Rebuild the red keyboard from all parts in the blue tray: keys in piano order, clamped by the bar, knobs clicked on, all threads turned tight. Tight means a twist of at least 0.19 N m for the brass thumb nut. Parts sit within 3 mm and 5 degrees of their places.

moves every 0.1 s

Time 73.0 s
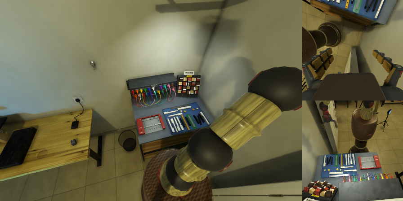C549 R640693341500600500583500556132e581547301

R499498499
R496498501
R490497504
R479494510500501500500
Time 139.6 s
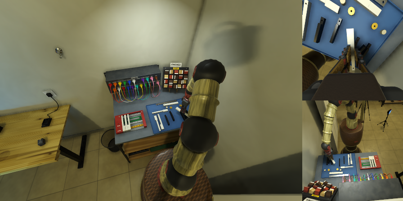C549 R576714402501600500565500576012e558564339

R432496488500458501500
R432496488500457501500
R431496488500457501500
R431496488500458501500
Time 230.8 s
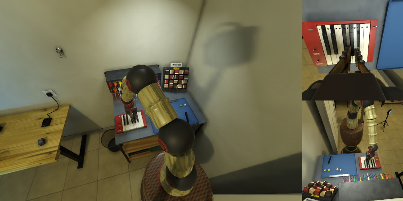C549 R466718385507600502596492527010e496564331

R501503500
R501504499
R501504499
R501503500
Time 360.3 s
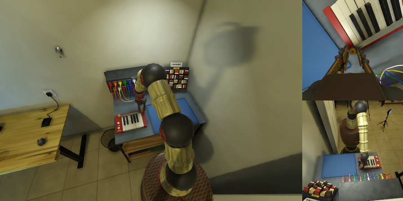C549 R482720409500600500401500514029e507571344

R500499499500465500500
R500498499500482501500
hold
hold
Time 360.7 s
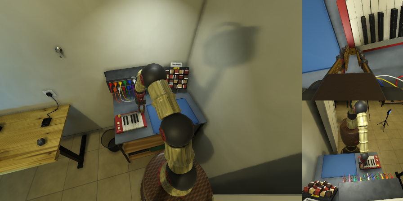C549 R482720409500600499400500491024e507571344

R501498499500500500500
R501498499500500500495
hold
hold
hold
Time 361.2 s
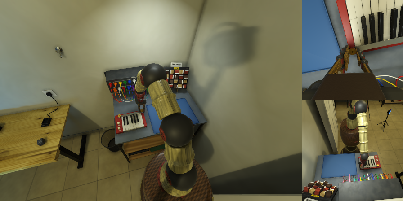C549 R482720409500600499400500491024e507571344

R501498499500510500500
R501498499500522500500
R501498499500540499500
R501498499500555499500
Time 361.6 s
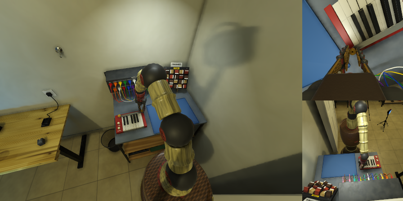C549 R482720409500600500404500529024e507571344

R501498499500563499500
R501498499500564500500
R501498499500564500500
R502498499500565499500
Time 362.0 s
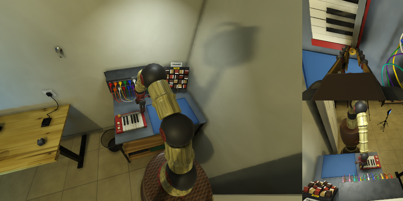C549 R482720409500600500462500592024e507571344

R502498499499565499500
R502498498499565500500
R501498498500565500500
R501498498500562499500
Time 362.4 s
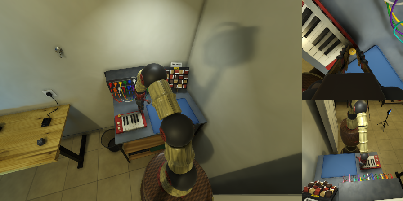C549 R482721409500600500548500588023e507571344

R501498498499548499500
R501498498499533500500
R501498498500524500500
R501498498500521500500
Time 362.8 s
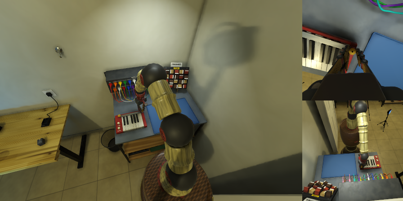C549 R482721409500600500582500557023e507571344

R501498498500521500500
R501498498500524500500
R501498498500538500500
R501498498499553500500
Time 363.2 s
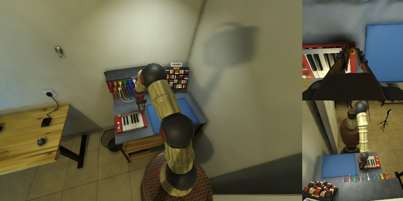C549 R482721409500600500599500517023e507571344

R501498498499562500500
R501498498500564500500
R500498498500564500500
R500498498500565500500
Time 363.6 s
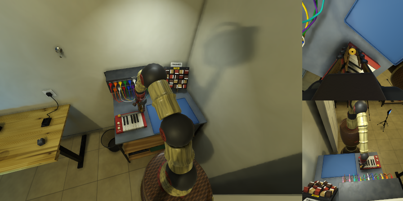C549 R482721408500600500576500435023e507571344

R500498498500565500500
R501498499500565500500
R501498499499564500500
R501498499499562500500
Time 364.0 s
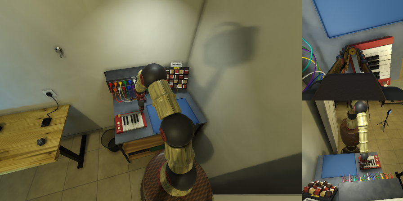C549 R482721409500600500508500400023e507571344

R501498499500548499500
R501498499500533499500
R501498498500524499500
R501498498500522500500
